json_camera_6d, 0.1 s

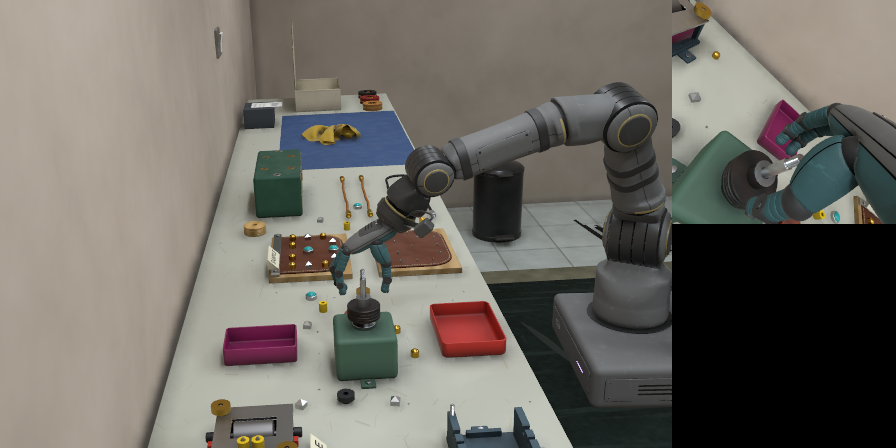R 44 100 1266, 4 94 35, -100 1 9, 54, tips 13 6 105, 20 73 106, 5 72 105. Base. Camera 691, -4 -93 -35
{"arm": {"position": [0.044, 0.100, 1.266], "rotation": [-0.085, 0.354, -0.931, -0.996, 0.009, 0.094], "gripper": 0.054, "thumb": [0.013, 0.006, 0.105], "index": [0.020, 0.073, 0.106], "middle": [0.005, 0.072, 0.105]}, "base": [0.000, 0.000, 0.000]}

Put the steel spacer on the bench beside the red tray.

{"arm": {"position": [0.045, 0.117, 1.273], "rotation": [-0.084, 0.353, -0.932, -0.996, 0.008, 0.093], "gripper": 0.054, "thumb": [0.013, 0.005, 0.105], "index": [0.020, 0.072, 0.106], "middle": [0.005, 0.072, 0.105]}, "base": [0.000, 0.000, 0.000]}
